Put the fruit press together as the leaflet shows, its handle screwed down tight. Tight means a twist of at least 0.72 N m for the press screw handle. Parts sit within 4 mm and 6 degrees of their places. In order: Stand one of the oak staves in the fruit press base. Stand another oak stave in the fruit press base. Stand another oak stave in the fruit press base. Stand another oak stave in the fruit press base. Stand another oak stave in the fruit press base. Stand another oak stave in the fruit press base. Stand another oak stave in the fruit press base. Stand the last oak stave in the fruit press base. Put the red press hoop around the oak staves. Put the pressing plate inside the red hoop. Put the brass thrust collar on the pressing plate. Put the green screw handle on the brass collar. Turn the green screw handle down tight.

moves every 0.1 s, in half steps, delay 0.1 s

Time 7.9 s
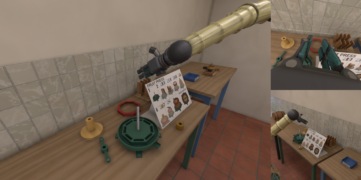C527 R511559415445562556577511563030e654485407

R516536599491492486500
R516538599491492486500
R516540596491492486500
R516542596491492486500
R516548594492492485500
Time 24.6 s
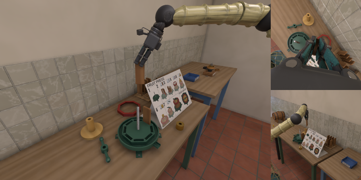C527 R504548408451587503505500600011e652495414

R493604474499494502500
R493602474500494500500
R492606476500494500500
R492604476500494500500
R495600479
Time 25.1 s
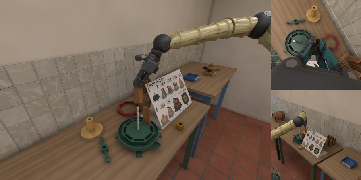C527 R502577401451587500499500600011e647504419

R497588485500498500500
R499568493
R499544497
R501526498
R501512498
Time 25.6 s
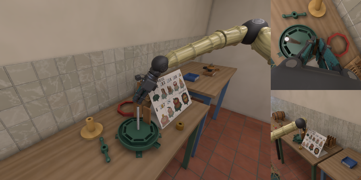C527 R501593400451587499498500600011e643509421

hold
hold
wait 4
R498502499
R497506496500498500500
R497510496
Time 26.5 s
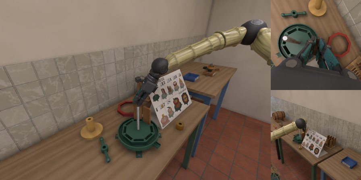C527 R501595399451587499498500600011e643509421

R497510496
R498510499
R500510500
R500510500
R501510498
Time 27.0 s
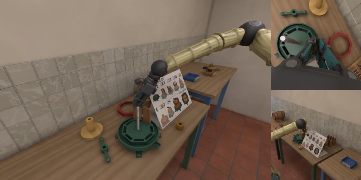C527 R501598399451587499497500600011e642510421

R501510498
R500510500
R500510500
R500510500
R498510499
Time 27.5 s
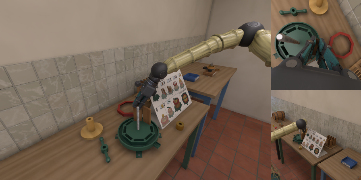C527 R501601399451587499497500600011e641511421

R498510499
R500506500
R500502500
hold
hold
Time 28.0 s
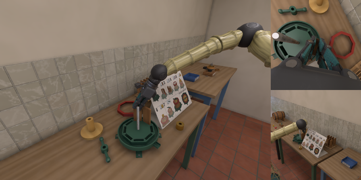C527 R501602399451587499497500600011e641512422

R498500499500500500518
hold
hold
R500500500
R500488500
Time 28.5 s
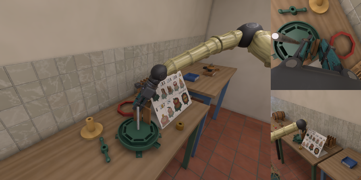C527 R501602399451587499497500600029e641512422

R500470500
R500444500
R502418501
R503402506500502500500
R505396516500504500500
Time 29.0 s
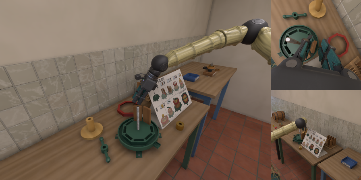C527 R501582400451587499499500600029e645506420

R509400530500506500500
R515410546500510500500
R521432563500512500500
R527456579500516500500
R531480593500520500500
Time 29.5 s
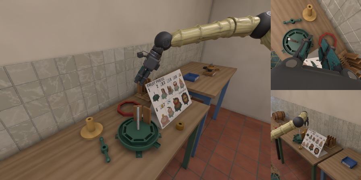C527 R506564415451587504508500600029e654501418

R532494598500520500500
R535500602501522498500
R535508602501522498500
R532518598502520501500
R533532596502520501500
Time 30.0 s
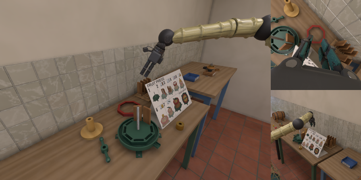C527 R515565442453587513527500596029e662505420

R531542593500520500500
R529548592501520498500
R531550593503520499500
R533548589502520501500
R531546588500520500500
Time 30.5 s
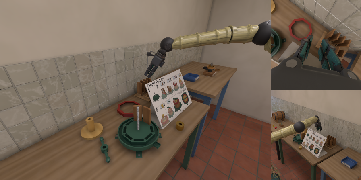C527 R524578468456587522545500589029e665511423

R530548590500518500500
R528550589502518501500
R531552588503520499500
R529548583503518499500
R524544571502516501500
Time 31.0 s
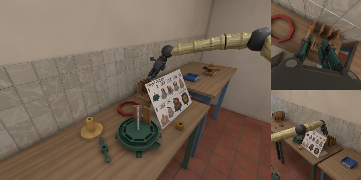C527 R533593495461587530561500579029e663519426

R519534555502512501500
R512522533500508500500
R507510517
R502506505
R501502503503502499500
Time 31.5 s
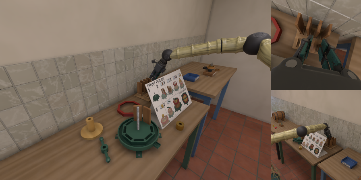C527 R536598502462587531565500576029e662523428

hold
R498498499500500500500
hold
hold
R499508497
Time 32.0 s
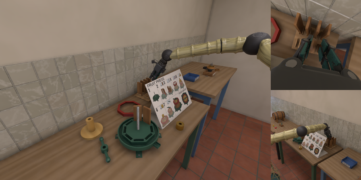C527 R536598502463587532565500576029e661523428

R497524496
R499538497
R498540499
R498532499
R499522497
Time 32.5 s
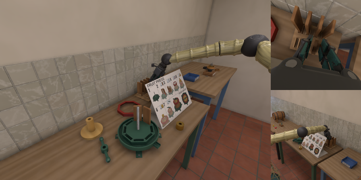C527 R536607502463587532565500576029e660526429

R499512497500500500470
hold
hold
hold
R499488497
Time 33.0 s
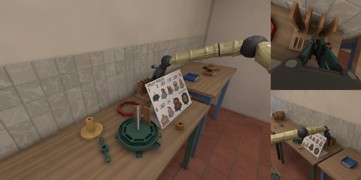C527 R536608502463587532565500576011e660527429

R499470497
R494450490500496500500
R486440479500492500500
R474442459500484500500
R458456438500474500500
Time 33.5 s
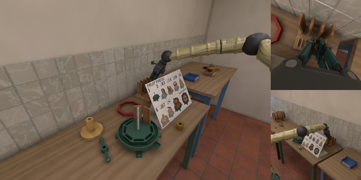C527 R531595495460587529558500582011e661522428

R447466420500466500500
R442470416500464500500
R441472413500464500500
R442472411498462499500
R443472410498462499500
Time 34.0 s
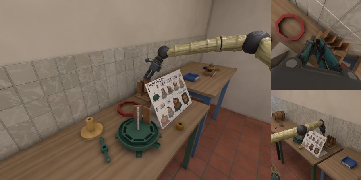C527 R517588474454587515530499595011e657521427

R444472412499462502500
R445476411499464502500
R445480411500464500500
R445488411500462500500
R448494410498462499500
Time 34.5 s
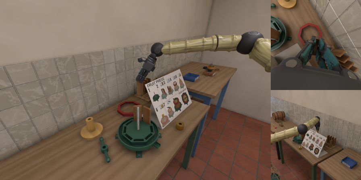C527 R502582450451587498495499600011e648522427

R450498409498464499500
R451498407499464502500
R454500406499462502500
R457500405500462500500
R461502405500464500500
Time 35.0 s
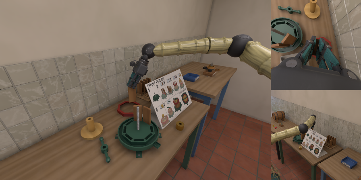C527 R488582421456587479458500591011e636526426

R466504401500464500500
R477508400498464499500
R491516401498464499500
R503528416499468502500
R515538440499476502500
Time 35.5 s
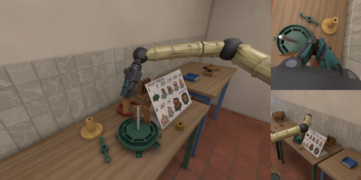C527 R485587396464587467431499573011e626530425

R520542465498486499500
R513534484498494499500
R505522494
R501512498
R500504500
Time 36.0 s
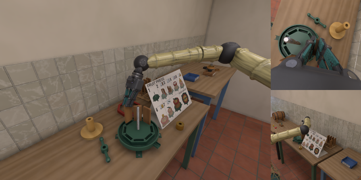C527 R487594393466587464428500569011e627534427

hold
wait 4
R501502498
R501506498500498500500
R498510499
R498510499
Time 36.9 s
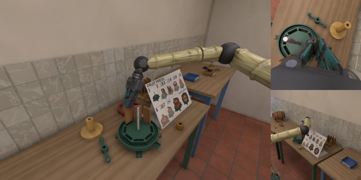C527 R487596393466587464427500569011e626535427

R500510500
R500510500
R500510500
R500510500
R501510498
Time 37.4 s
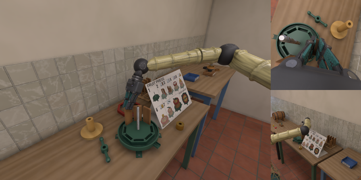C527 R487598393466587464428500569011e626537427

R501510498
R498510499
R498510499
R500510500
R501510498
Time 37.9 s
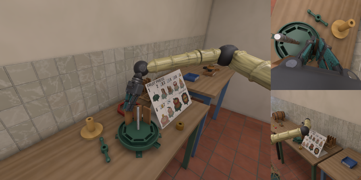C527 R487601393466587464427500569011e626538427

R501508498
hold
hold
R498504499500500500518
hold
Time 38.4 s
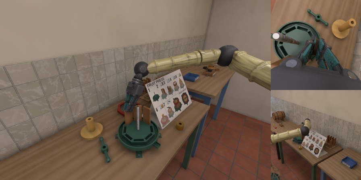C527 R487602393466587464428500569023e626538427

hold
hold
R500490500
R500472500
R501450503
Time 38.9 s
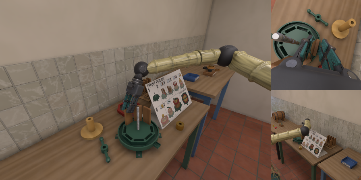C527 R487598393466587464428500569029e626537427

R505428507500504500500
R510416519501508498500
R521418542501516498500
R529426562500524500500
R534430574499528502500
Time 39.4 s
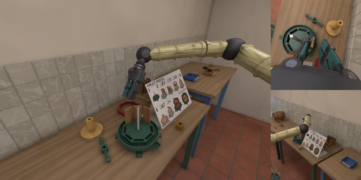C527 R492579402462587469436500577029e634527426

R536432577500528500500
R536434577500528500500
R537442580500530500500
R541458587500532500500
R544478593501536498500
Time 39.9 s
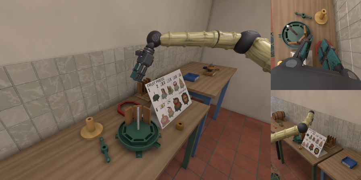C527 R502563424454587480461500592029e648520426

R543498595501536498500
R543516595500536500500
R542530592500536500500
R543538590502534501500
R543540590503534499500
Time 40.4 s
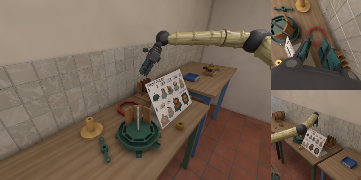C527 R514568451451587496494501600029e660520427

R542540589501534498500
R542540589500534500500
R543542590500534500500
R543542590503534499500
R542540589503534499500
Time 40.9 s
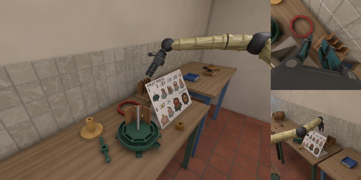C527 R527581478453587514529500596029e667523428

R542540587502534501500
R543542590500534500500
R542542589500534500500
R540540584501534498500
R535538572503528499500
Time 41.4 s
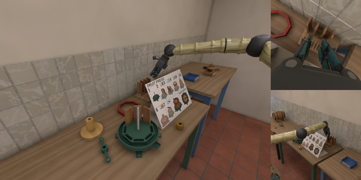C527 R539592503460587527557501582029e667526429

R525534556503522499500
R517528536503516499500
R506516519
R502506505500504500500
R502502501
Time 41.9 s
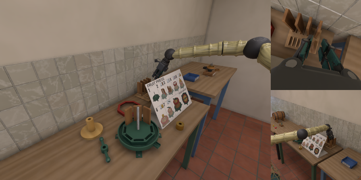C527 R543598510463587532565501576029e666529429

R500500500
hold
hold
hold
R499512497
R499530497502500501500
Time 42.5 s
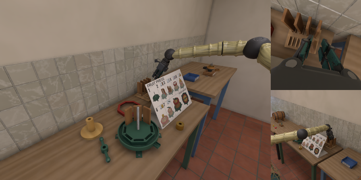C527 R543600510463587532565500576029e666529430

R500540500
R500540500
R499530497
R499520497500500500470
R499510497
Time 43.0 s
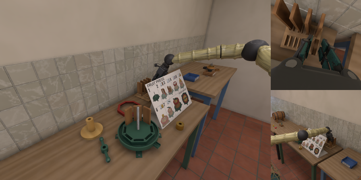C527 R543609510462587532565500576013e665532431

hold
hold
R498498499
R498482499
R497462496
R491444486500502500500
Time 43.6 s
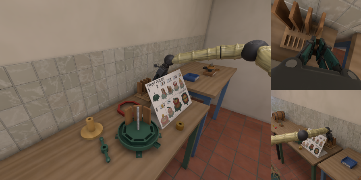C527 R543606510462587532565500576011e665531430

R483438473500504500500
R464450452500508500500
R447464432500512500500
R439474419501516498500
R435476412501516498500
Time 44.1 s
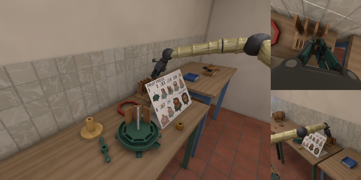C527 R532593496466587536572500569011e660520427

R433476411500516500500
R435478412500516500500
R437478413500516500500
R437478413500516500500
R436476410500516500500
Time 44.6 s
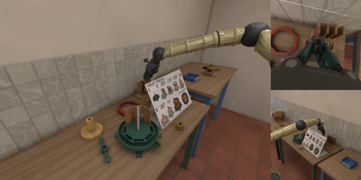C527 R516588474471587541581500559011e644508420

R438476411498516499500
R438478411498516499500
R438478411500516500500
R439484410500514500500
R439490410500514500500
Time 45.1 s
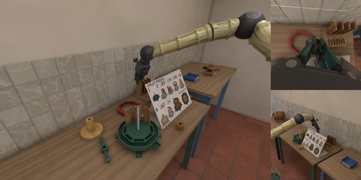C527 R499582450478587545589499545011e625498411

R439498410500516500500
R440502408500518500500
R443504405500516500500
R443504405499516502500
R446506404499516502500
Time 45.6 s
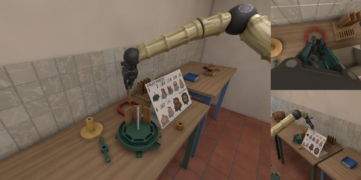C527 R483583425485587547595499531011e604494398

R449508403500516500500
R455508400500516500500
R462506399500516500500
R474506399500516500500
R489506400500514500500
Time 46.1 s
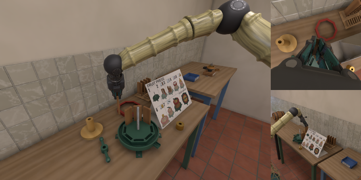C527 R471585398492587549599500516011e586493383

R517508414500512500500
R544508437500512500500
R554516465498512499500
R553528485498510499500
R536534496
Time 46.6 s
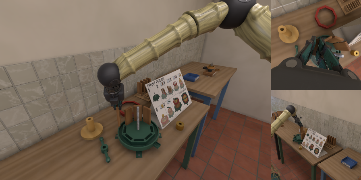C527 R480589380498587550600500503011e586488378

R518530500
R506518501500502500500
R502508501
hold
hold
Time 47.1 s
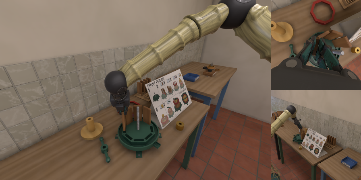C527 R483594380499587550600500502011e586488379

R500500500
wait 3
R500502500
R500506500
R499506502
R499506502
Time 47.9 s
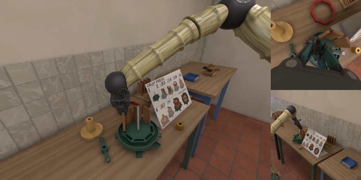C527 R482595380499587550600500502011e586489379

R500508500
R501510498
R501510498
R500510500
R500510500
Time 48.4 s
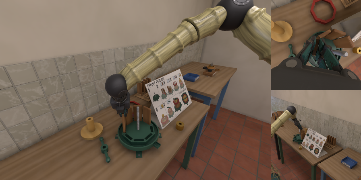C527 R482598380499587550600500502011e585490380

R500510500
R500510500
R500510500
R500510500
R501510498
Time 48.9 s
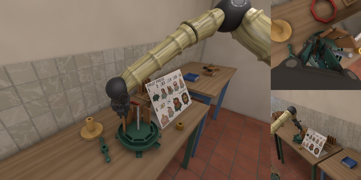C527 R482601380499587550600500502011e584492380

R501510498
R500510500
hold
hold
R500502500500500500518
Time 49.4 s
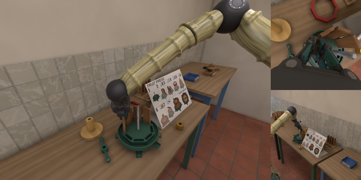C527 R483602380499587550600500502011e583492380

hold
hold
hold
hold
R500484500
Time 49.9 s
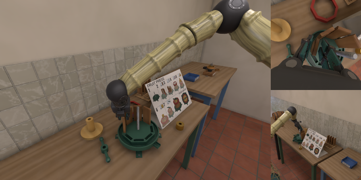C527 R483603380499587550600500502029e583492380

R500464500
R501442503500498500500
R502432510
R507442531500494500500
R510458555500488500500
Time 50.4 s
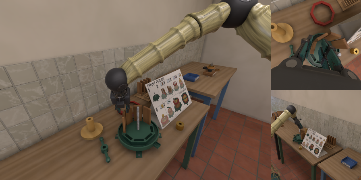C527 R483589383498587550600500505029e590487381

R515474580500484500500
R518482595500482500500
R520484600500480500500
R522484601500480500500
R521486603500480500500
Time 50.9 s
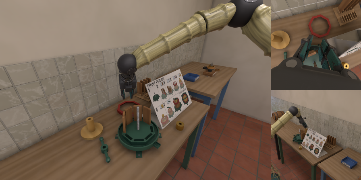C527 R488583411488587548597500524029e605488394

R519486602500480500500
R519488602502478501500
R520490600502478501500
R522496601500480500500
R519502602500480500500
